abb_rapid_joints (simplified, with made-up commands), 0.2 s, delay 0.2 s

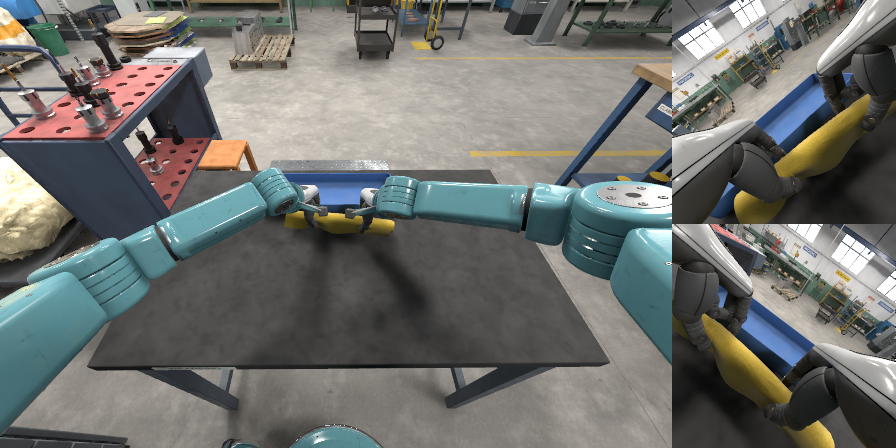R joints 83 21 -103 77 -139 47 -99, 613 -63 837, 3 15 -99, 100 4 4, 12, tips 17 26 125, 16 62 126, 7 44 63. L joints 63 19 -69 74 33 -56 52, 619 61 840, 2 -15 -99, -99 13 -4, 9, tips 16 -31 125, 16 -66 126, 6 -45 63. Torso joints 304. Base. Head 1 49. Camera 149 1 1357, 66 1 -75, 1 -100 0
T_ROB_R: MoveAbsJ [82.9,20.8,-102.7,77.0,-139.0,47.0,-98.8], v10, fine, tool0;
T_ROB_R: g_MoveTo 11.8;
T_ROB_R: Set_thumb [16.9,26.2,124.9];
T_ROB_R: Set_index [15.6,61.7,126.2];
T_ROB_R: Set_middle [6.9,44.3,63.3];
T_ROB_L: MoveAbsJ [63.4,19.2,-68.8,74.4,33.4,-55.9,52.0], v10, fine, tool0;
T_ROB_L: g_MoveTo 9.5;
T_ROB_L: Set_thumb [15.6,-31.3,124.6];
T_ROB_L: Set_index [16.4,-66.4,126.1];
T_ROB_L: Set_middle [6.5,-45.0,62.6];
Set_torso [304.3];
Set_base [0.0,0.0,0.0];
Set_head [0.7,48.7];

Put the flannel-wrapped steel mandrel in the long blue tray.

T_ROB_R: MoveAbsJ [86.4,19.2,-101.0,75.1,-144.5,45.8,-98.7], v300, fine, tool0;
T_ROB_R: g_MoveTo 0.4;
T_ROB_R: Set_thumb [18.6,58.9,113.1];
T_ROB_R: Set_index [21.6,30.1,112.4];
T_ROB_R: Set_middle [6.9,45.1,63.0];
T_ROB_L: MoveAbsJ [66.0,20.5,-66.2,76.3,28.3,-54.6,53.0], v200, fine, tool0;
T_ROB_L: g_MoveTo 0.0;
T_ROB_L: Set_thumb [18.0,-60.7,112.8];
T_ROB_L: Set_index [20.2,-35.1,113.2];
T_ROB_L: Set_middle [6.5,-44.8,63.2];
Set_base [-0.1,0.1,0.0];
Set_head [0.8,48.7];
